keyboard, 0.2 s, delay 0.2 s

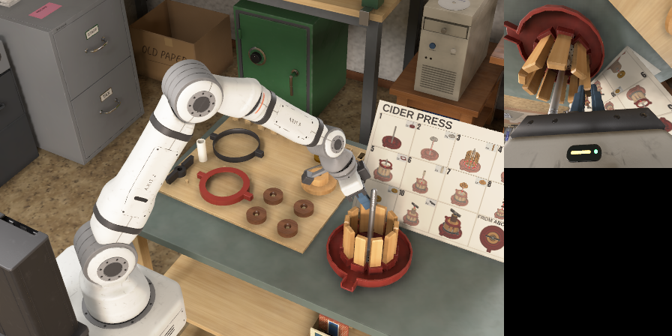R 219 1167 1222, 46 89 4, -10 0 100, 11. Base. Camera 1303, -3 65 76, 100 5 0

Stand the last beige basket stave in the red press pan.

> f2 x11
